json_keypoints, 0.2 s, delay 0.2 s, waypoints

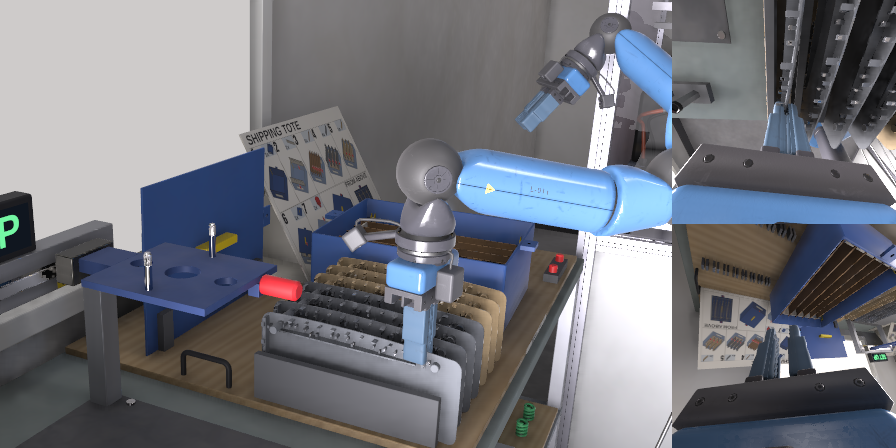R 537 -121 307, 41 52 -75, -79 61 0, 16. L 315 506 124, 0 -1 -100, 15 -99 1, 4. Base. Camera -178 1218 549, 64 -71 -30, -74 -67 3
{"right": {"points": [488.9, -183.8, 397.0, 551.7, -131.7, 307.2, 523.3, -109.9, 307.1]}, "left": {"points": [315.2, 507.6, 244.1, 316.7, 494.9, 124.2, 313.2, 518.1, 124.0]}, "base": [0.0, 0.0, 0.000]}

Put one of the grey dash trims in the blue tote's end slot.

{"right": {"points": [489.3, -183.3, 397.2, 551.3, -131.8, 306.5, 522.9, -109.9, 306.7]}, "left": {"points": [313.8, 506.9, 255.8, 315.9, 497.0, 135.8, 312.8, 516.8, 135.8]}, "base": [-0.2, -0.5, 0.000]}
